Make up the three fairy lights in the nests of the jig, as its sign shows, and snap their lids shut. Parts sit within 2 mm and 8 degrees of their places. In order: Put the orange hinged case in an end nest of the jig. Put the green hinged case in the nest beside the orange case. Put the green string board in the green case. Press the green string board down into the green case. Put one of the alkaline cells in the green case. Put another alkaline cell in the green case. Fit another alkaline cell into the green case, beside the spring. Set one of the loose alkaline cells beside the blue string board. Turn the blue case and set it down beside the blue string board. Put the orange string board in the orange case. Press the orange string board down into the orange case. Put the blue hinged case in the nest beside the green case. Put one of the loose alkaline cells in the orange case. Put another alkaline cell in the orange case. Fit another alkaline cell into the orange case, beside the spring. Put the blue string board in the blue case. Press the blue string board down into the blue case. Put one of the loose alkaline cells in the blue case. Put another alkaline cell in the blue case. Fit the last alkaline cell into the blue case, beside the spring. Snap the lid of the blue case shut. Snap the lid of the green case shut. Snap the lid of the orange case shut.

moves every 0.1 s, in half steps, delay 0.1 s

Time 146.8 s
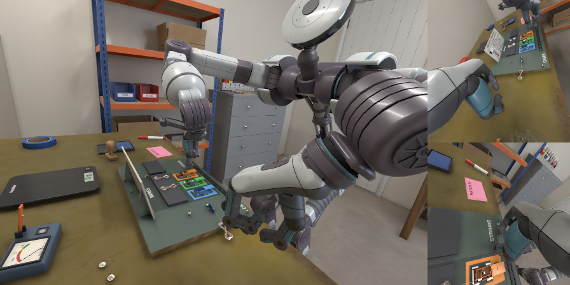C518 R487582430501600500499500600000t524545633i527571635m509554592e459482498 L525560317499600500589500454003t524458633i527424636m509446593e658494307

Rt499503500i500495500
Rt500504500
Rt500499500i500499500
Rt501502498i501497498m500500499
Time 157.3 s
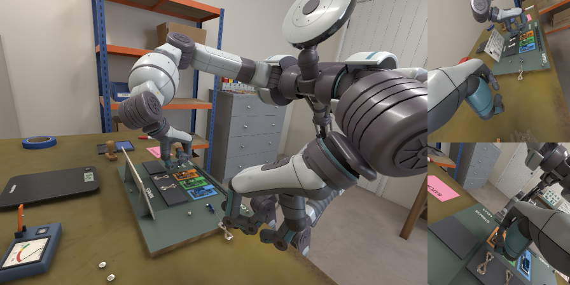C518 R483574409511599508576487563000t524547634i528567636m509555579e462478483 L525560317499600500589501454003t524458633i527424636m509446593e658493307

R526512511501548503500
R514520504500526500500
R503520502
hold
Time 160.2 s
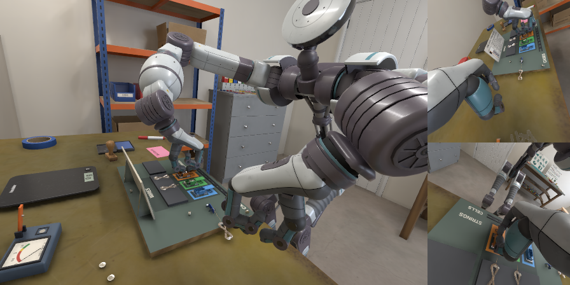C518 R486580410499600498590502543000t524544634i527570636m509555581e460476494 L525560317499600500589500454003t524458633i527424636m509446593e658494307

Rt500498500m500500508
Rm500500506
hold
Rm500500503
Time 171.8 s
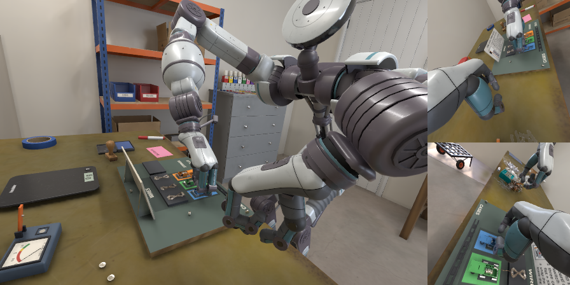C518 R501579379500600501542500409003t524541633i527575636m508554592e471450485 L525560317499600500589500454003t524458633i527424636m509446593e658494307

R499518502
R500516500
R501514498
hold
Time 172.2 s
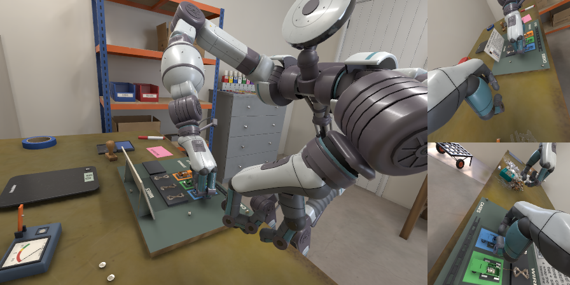C518 R501581379500600500542500409002t524542632i527575636m508554592e470451484 L525560317499600500589500454003t524458633i527424636m509446593e658494307

Rt501499502
hold
Rt501498503
R502502501t501498503
R500488500
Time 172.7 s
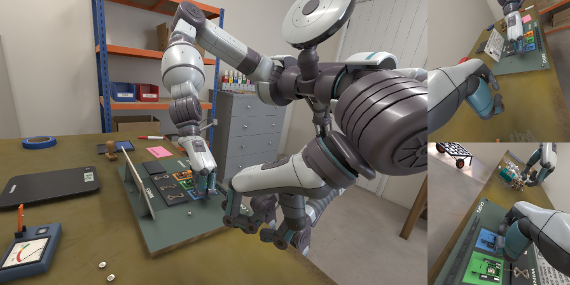C518 R501581379500600500542500409001t524543632i527575636m508554592e471451484 L525560317499600500589500454003t524458633i527424636m509446593e658494307

R500476493498494499500t501497503
R497464482498484499500t501499501
R492468467500466500500t500500499
R486480447500446500500
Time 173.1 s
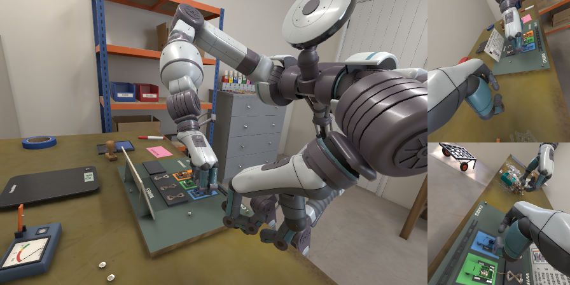C518 R501575375500600500552500415004t525540635i527575636m508554592e468456488 L525560317499600500589500454003t524458633i527424636m509446593e658494307

R480490429501432498500t499501499
R478494418501422498500
R481492420501422498500
R487496433500434500500
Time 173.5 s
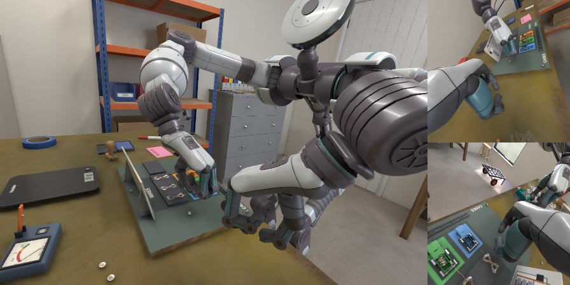C518 R497573361501600500587499452003t524541634i527575636m508554592e464481475 L525560317500600500589500454003t524458633i527424636m509446593e658494307

R493502454500454500500
R497516475500474500500
R497520489501490503500
R499514497501498503500
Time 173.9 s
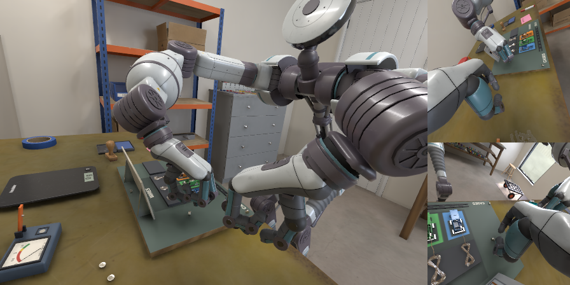C518 R496575354501600500596499473003t524541634i527575636m508554592e468488464 L525560317499600500589500454003t524458633i527424636m509446593e658494307

hold
R500498500500500500500
hold
hold
R502514504500496500500
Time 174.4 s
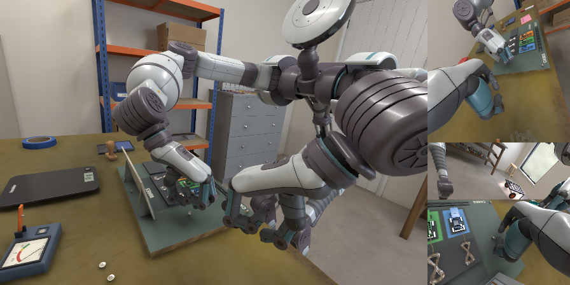C518 R496576354501600500596499473003t524541634i527575636m508554592e468488463 L525560317499600500589500454003t524458633i527424636m509446593e658494307

R504526509500494500500
R504530509500494500500
R500522504
R499512502
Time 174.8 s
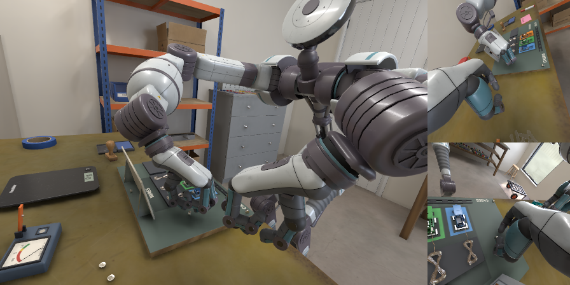C518 R496580355501600500597499476003t524541634i527575636m508554592e468491463 L525560317499600500589500454003t524458633i527424636m509446593e658494307

R500504500
hold
Rt500503500i500496500
R500500500t500505500i500494500
hold
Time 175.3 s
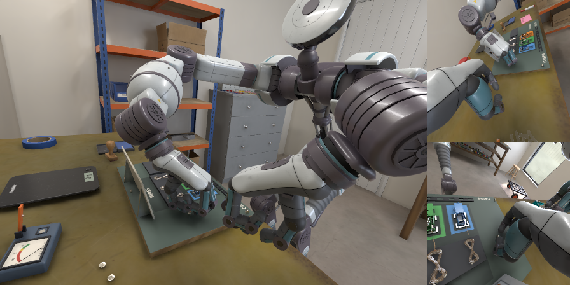C518 R496581355501600500597499476001t524543634i527573636m508554592e468491463 L525560317499600500589500454003t524458633i527424636m509446593e658494307

Rt500504500i501494500
Rt500504500i501495500
Rt500504500
Rt500500499i500499499
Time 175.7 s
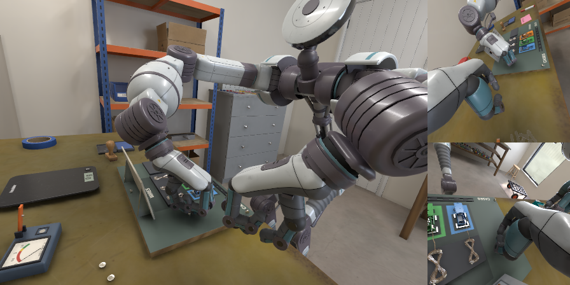C518 R496581355501600500597499476000t524547634i528567637m508554592e468491463 L525560317499600500589500454003t524458633i527424636m509446593e658494307

Rt501502498i501496497m500500499
Rt501505497i501494496m500500496
Rt501507496i501493496
Rm500500496
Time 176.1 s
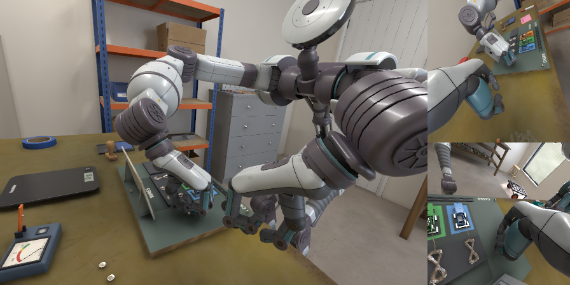C518 R496581355501600500597499476000t524547634i528567636m508554590e468491463 L525560317499600500589500454003t524458633i527424636m509446593e658494307

R501492503500498500500m500500496
R501478506500496500500m500500496
R503470518500486500500m500500496
R507476542500470500500
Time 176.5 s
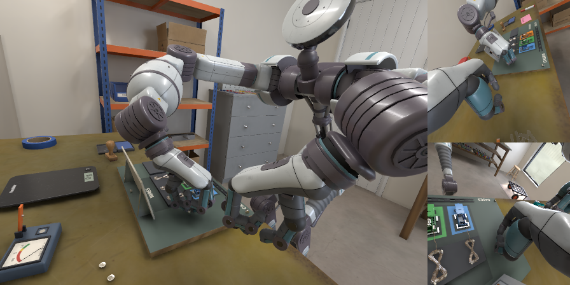C518 R496578356501600500598499478000t524547633i527567636m508554585e468489464 L525560317499600500589500454003t524458633i527424636m509446593e658494307

R513486571500448500500m500500496
R516488597500430500500e492484521
R517490602503426499500m500500497e494480522
R514492591503434499500m500501498e495480520
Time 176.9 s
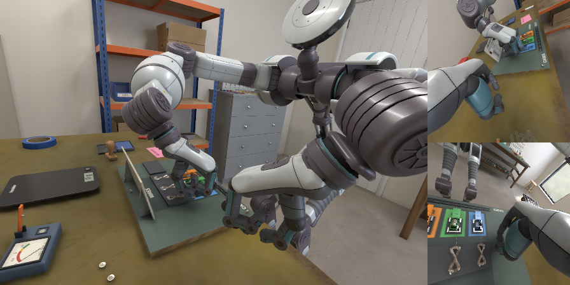C518 R499575372501600498599500517000t524547633i527567636m509554581e466486470 L525560317499600500589500454003t524458633i527424636m509446593e658493307

R511506566503452499500
R506518536503472499500
R502522515504488500500
hold
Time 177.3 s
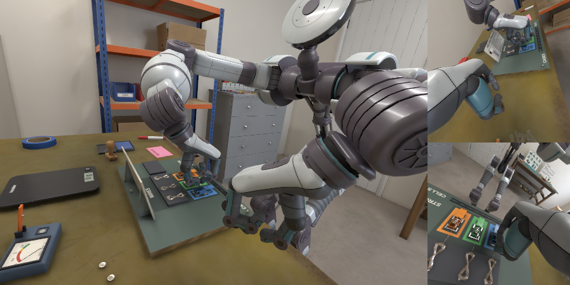C518 R501576383501600499590500544000t524547633i527567636m509555579e465486471 L525560317499600500589500454003t524458633i527424636m509446593e658494307

hold
R500500500500500500500
hold
R500502500498502503500
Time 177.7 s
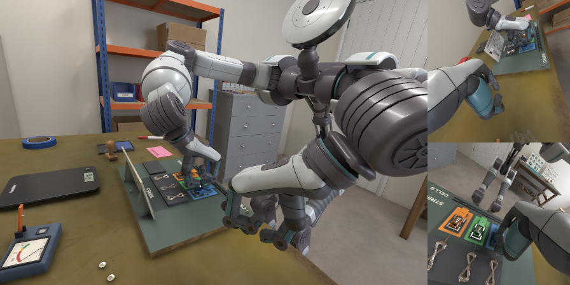C518 R501577384501600500589499545000t524547633i527567636m508555579e465486471 L525560317499600500589500454003t524458633i527424636m509446593e658494307

R504504498496506507500
R506506499493508507500
R503510499493504507500
R499510502
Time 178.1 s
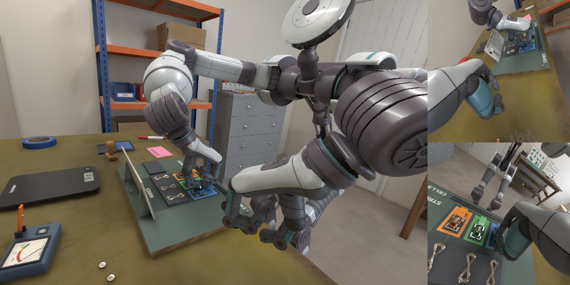C518 R501579383496600497591505541000t524547633i527567636m508555579e465485473 L525560317499600500589500454003t524458633i527424636m509446593e658494307

R498506499
hold
hold
Rt501504498i501496498
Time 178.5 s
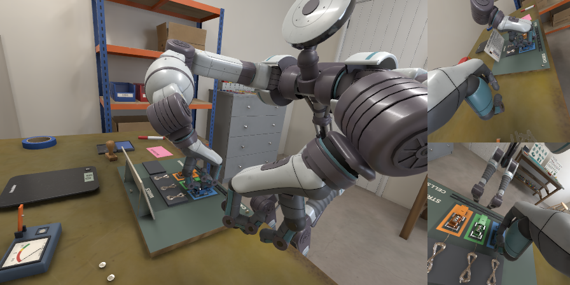C518 R501580383495600496591506542000t524547633i527567636m508555579e465485473 L525560317499600500589500454003t524458633i527424636m509446593e658494307

Rt501500500i500499500
Rt500499500i500501500
hold
Rt500498500i500502500
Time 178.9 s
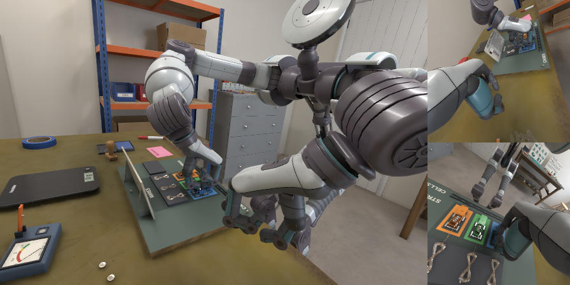C518 R501580383495600496591506542000t524546634i527567636m508555579e465485473 L525560317499600500589500454003t524458633i527424636m509446593e658494307

Rt500496500i499506500m500499505
Rt500494500i499507500m500498509
Rt500496500m500498509
Rt500499500m500500508
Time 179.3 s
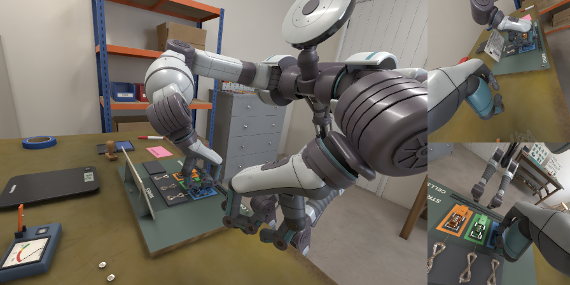C518 R501580383495600496591506542001t524541634i527573636m509553586e465485473 L525560317499600500589500454003t524458633i527424636m509446593e658494307

Rm500502504
Ri500501500m500501503
Ri500501499
hold
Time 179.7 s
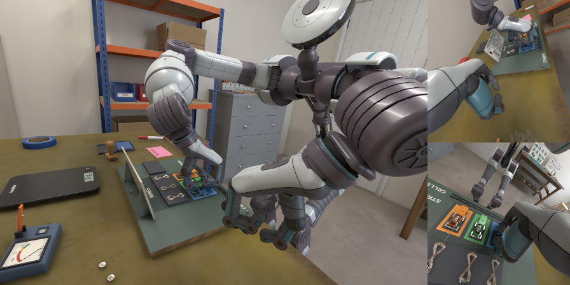C518 R501580383495600496591506542003t524541634i527575635m509554592e465485473 L525560317499600500589500454003t524458633i527424636m509446593e658494307

Rm500500501
hold
R499494502 L500502507500504500500
R497480501502498501500 L503506523500510500500
R494472506502486501500 L504512547500522500500
R488478512502466501500 L508520575500534500500
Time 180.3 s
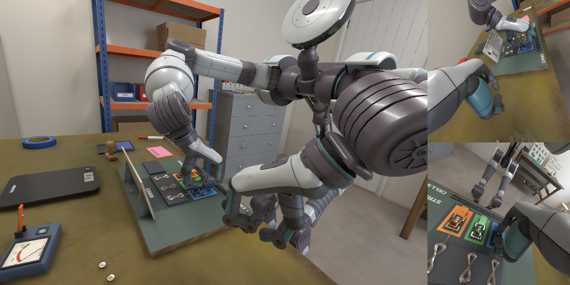C518 R500577383495600496590506543003t524541634i527575635m509554593e465483472 L525561320499600500586500450003t524458633i527424636m509446593e657494307

R479490522504444500500 L509526597500544500500
R470496531506422501500e513484471 L508528608501550498500e459504494
R464496536506410501500 L509528611501552498500e453502492
R463496541507406504500 L509526611500550500500e450502493
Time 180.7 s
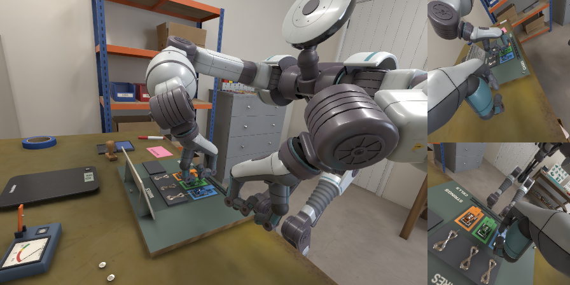C518 R496575388496600496564506577003t524541634i527576635m509554593e467481469 L527566339500600499567500425003t524458633i527424636m509446593e650495306

R463496541507406504500 L511526605500548500500e445506494
R463496541507404504500 L509524592501542498500e449506495
R460496541507404504500 L506526567503530499500e460510496
R460496541505404503500 L503530537503518499500e473510498
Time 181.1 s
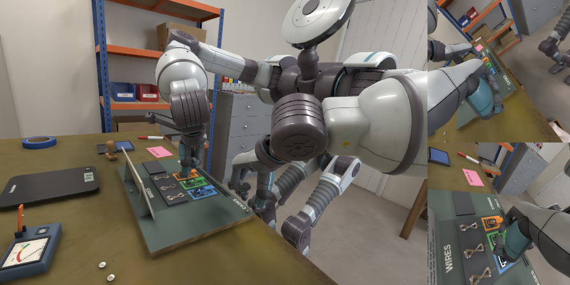C518 R488574396497600497503503600003t524541634i527576635m509554593e468475470 L529571359499600499540499408003t524458633i527424636m509446593e640497305

R462498540506404501500 L502526515
R460494539505404503500 L500512504
R459496540505406503500e489458568 L500502500500500500500
R459496540503406502500e489458580
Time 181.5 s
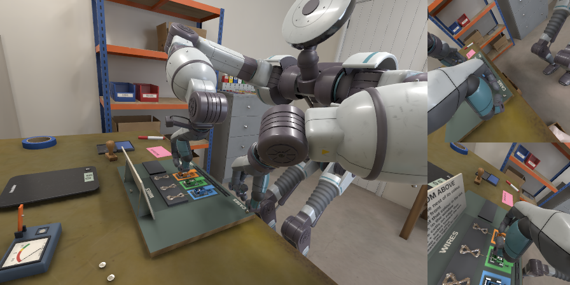C518 R480574404498600498440501580003t524541634i527576635m509554593e466468480 L529576363500600500535500406003t524458633i527424636m509446593e639498305

R462496540503404502500e488460596
R462496540502404501500e488464615
R460496539502404501500e491474626
R458494538503404499500e494478644
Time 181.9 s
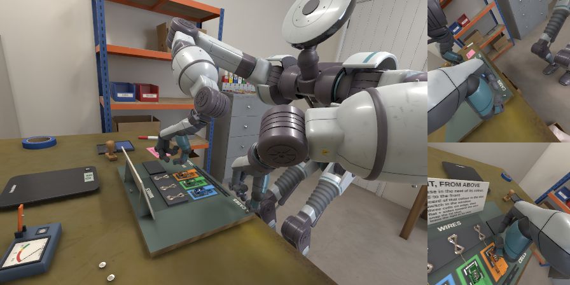C518 R471573412498600499404498526003t524541634i527576635m509554593e463461501 L529576363500600500535500406003t524458633i527424636m509446593e639498305

R460496539501404498500e500490653
R460498539501404498500e506500663
R461496537498404499500e516504658
R461496537498404499500e524500644
